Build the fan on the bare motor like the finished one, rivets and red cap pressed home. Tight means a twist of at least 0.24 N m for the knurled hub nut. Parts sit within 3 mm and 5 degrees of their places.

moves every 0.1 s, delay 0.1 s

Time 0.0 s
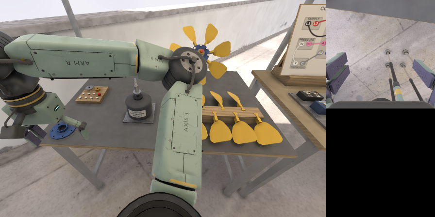C543 R427581307500600500600500507120e512540330

hold
R500498500
R500492500e500492500
R500487500e500486500
R500488500e500487500
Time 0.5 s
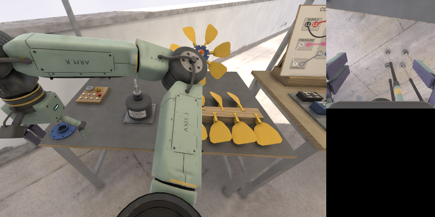C543 R427581307500600500600500507120e512541330

hold
hold
hold
hold
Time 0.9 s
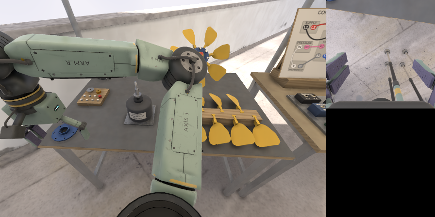C543 R427581307500600500600500507120e512540330

hold
B504503499
B512508498
B520513496
B528518495
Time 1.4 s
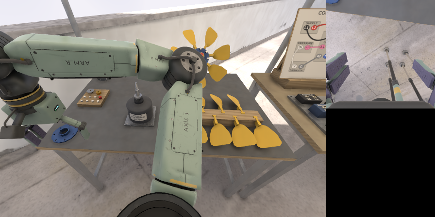C543 R427581308500600501600500507120e512540329

B534522494
B541527492
B546530491
B551533490
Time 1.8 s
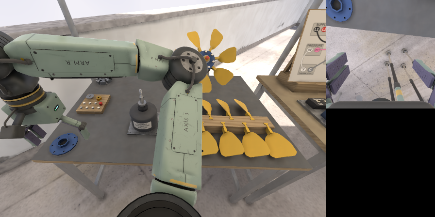C543 R427581307500600500600500507120e513540328

B555535490
B558537489
B559538489
B560539489
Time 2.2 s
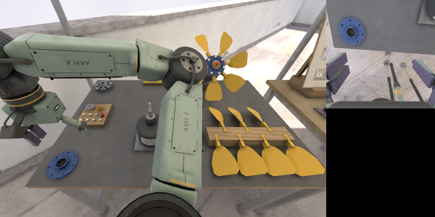C543 R427581307500600500600500507120e513540327

B558538489
B557538489
B554535490
B550532491
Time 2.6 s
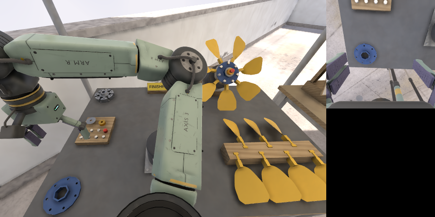C543 R427581307500600500600500507120e514540327

B545529491
B539525492
B533522494
B527518495
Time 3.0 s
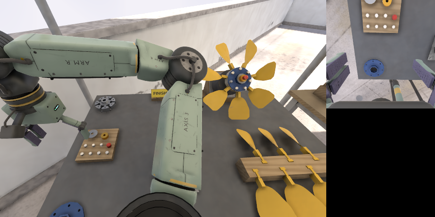C543 R427581307500600500600500507120e513540328

B519512496
B511507498
hold
hold
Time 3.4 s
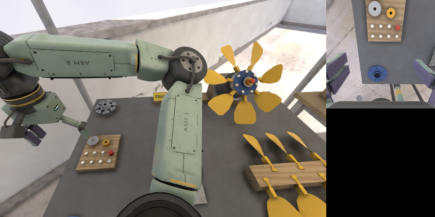C543 R427581307500600500600500507120e512540330

hold
hold
hold
hold
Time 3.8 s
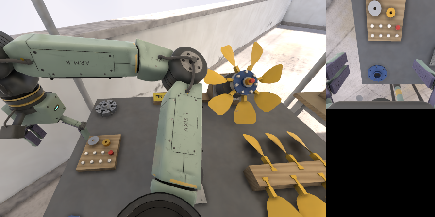C543 R427581307500600500600500507120e512540330

R498504512500504500460
R496510527500508500460
R494516542500514500460
R493518550500518500460
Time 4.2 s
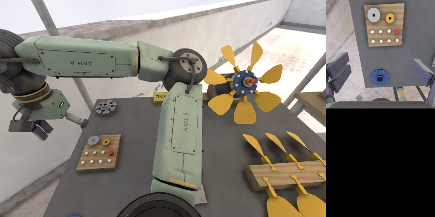C543 R426583315500600500600500499112e512541330

R492519554500522500460
R492520554500524500460
R492520553501525500465
R492519553501525500500
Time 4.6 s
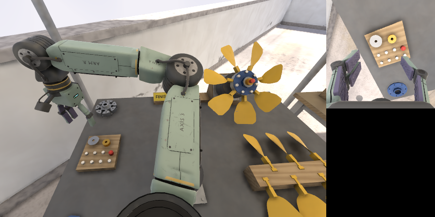C543 R422592337501600499594499467077e511545332

R492519553501526501500
R492519553501527501500
R492520554501527500500
R491520554501526500500
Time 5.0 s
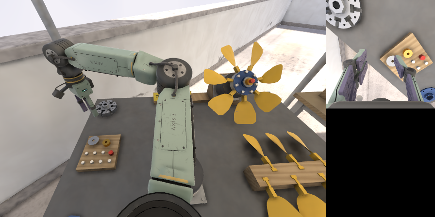C543 R419600360500600499575499434056e506549334

R491521553501525500500
R492521553502524500500
R492523554502522500500
R492523550501519501500
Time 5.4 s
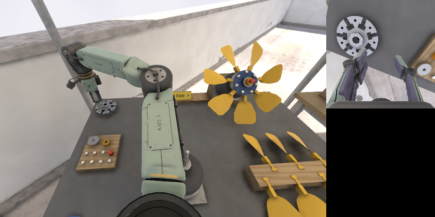C543 R416609382501600499547499412056e494555336

R493523538501513501500
R495519523502507500500
R497511511502503500500
hold
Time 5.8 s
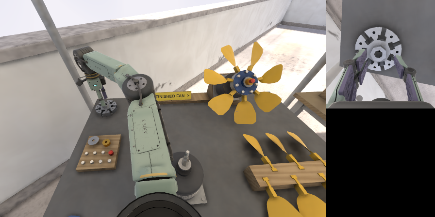C543 R414618396501600499531499405056e481562336

hold
hold
hold
R500509501
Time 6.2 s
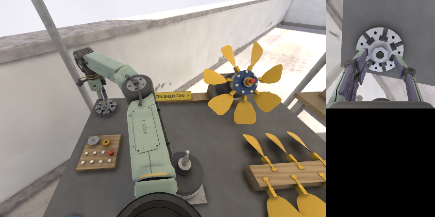C543 R414618397500600500531500405056e481562336

R500518502
R500521502500501500500
R500515500
R500508499
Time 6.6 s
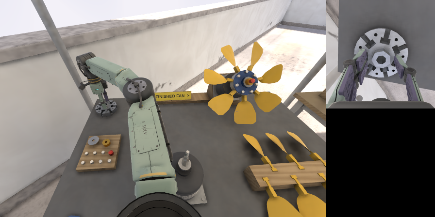C543 R414624397500600500530500405056e481565337

R500503500
hold
R500500500500500500469
hold
hold
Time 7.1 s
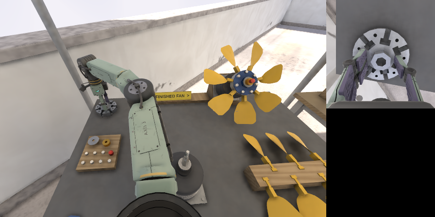C543 R414626397500600500530500405055e481566337

hold
hold
hold
hold
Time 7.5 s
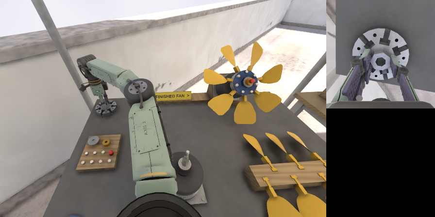C543 R414626397500600500530500405036e481566337

hold
hold
hold
R504488497
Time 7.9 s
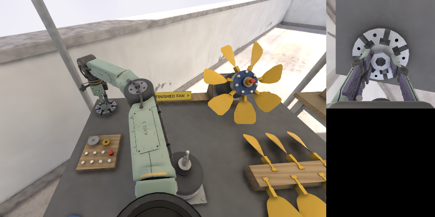C543 R414626397500600500530500405035e481566337

R510477493
R523466482500499501500
R535461471499498501500
R544462465499497500500
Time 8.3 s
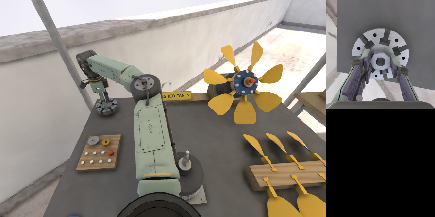C543 R419619393500600500531500405035e490561337

R546464463499497500500
R546467462499497500500
R548467462499497499500
R548468461499496499500
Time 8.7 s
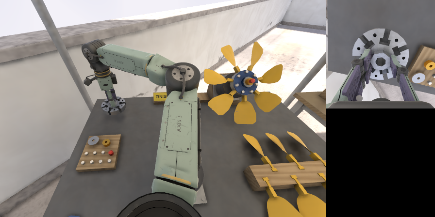C543 R437604378499600501535501406035e516551333

R547469461499496500500
R547469461499496500500
R548468461499496500500
R548468461499496500500
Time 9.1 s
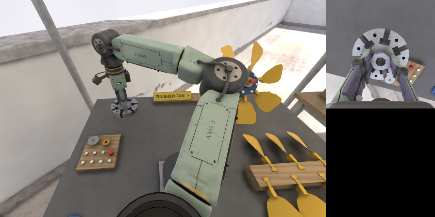C543 R457592362499600501540501408035e538543322

R548469461499497500500
R548469462500497499500
R547469462500497499500
R547469462499497500500
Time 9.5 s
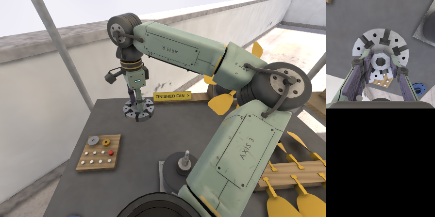C543 R478580346500600501544501410035e556540306

R545470463499497500500
R537476471
R526482479
R514489489499499500500e507499486
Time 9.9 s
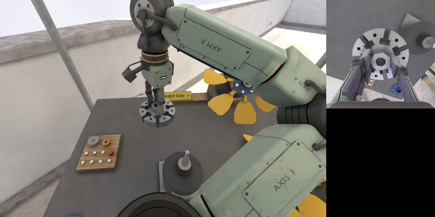C543 R496569331500600501548501412035e569541290

hold
hold
hold
R507495487
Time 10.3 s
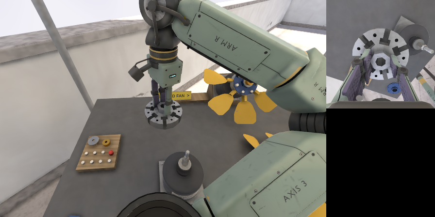C543 R499566328500600500549500413035e571541286

R516493472e513496468
R524492456e518496449
R528493447e519498435
R529501445e517505431
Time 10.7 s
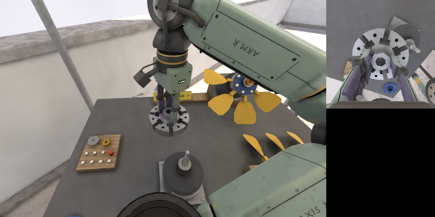C543 R505565317500600500548501413035e576540274

R526510450e512508429
R516519469e507509450
R506524487e502504470
R501524498e499499480
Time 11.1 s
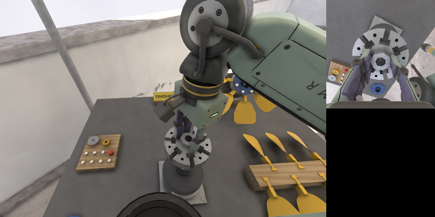C543 R515569298500600501548501413035e581544248

R501519500e499500487
R501509499
R500502500
hold
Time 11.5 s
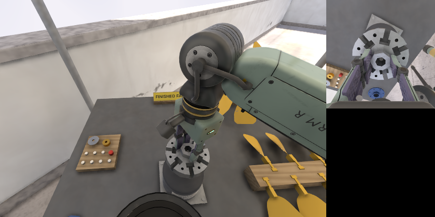C543 R516578297500600500549500413035e581544242

hold
hold
R500499499500501500500
R500500499
R500502499
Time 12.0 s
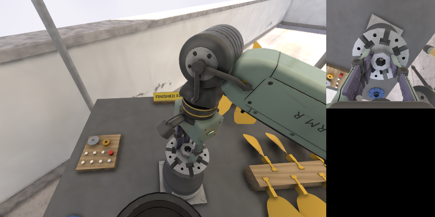C543 R515578297500600500548500412035e581544242

R500503500
R500504500
R500504500
R499504500
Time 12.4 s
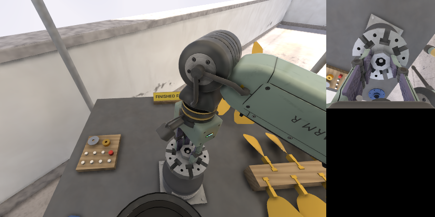C543 R516580297500600500548500412035e582545242

R499504500
R499504500
R500504500
R500504500
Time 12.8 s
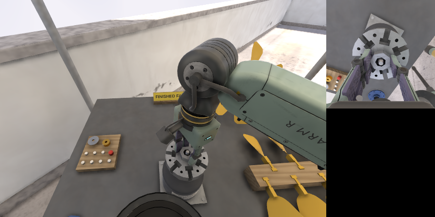C543 R516583297501600500548500412035e582546242

R499504500
R499504500
R499504500
R499504500
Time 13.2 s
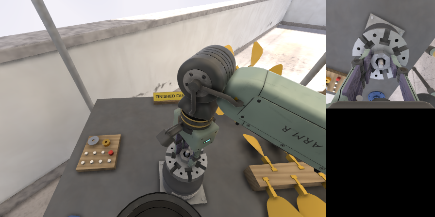C543 R516585297500600500548500412035e583547242

R499504500
R499504500
R499504500e500500498
R499503500e500500498
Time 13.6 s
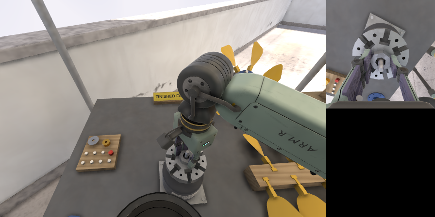C543 R516588297500600500548500412035e583549242

R499502500e500500499
R499500500
hold
hold
R499500500500500500513
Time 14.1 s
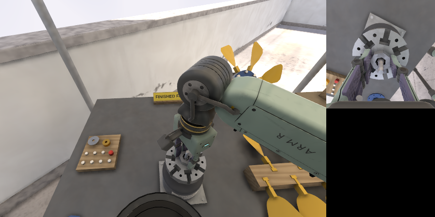C543 R516589297500600500548500412035e583549241

hold
R499499500
hold
hold
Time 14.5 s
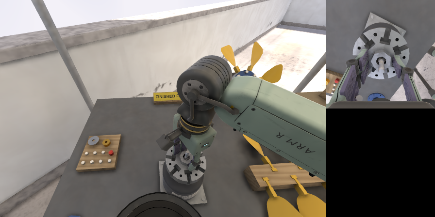C543 R515589297500600500548500412049e583549241

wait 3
R500491500
R500480500
R500470500
R500466500e494484501
